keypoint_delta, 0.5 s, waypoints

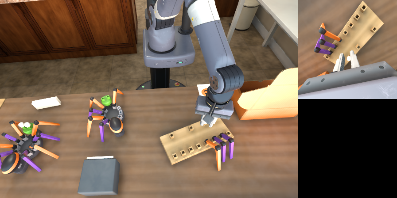R 178 576 302, -4 100 -6, -97 -2 24, 20. Base. Camera 687, -6 80 59, 100 7 0

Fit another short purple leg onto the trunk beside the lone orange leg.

R576508435492496579495498531
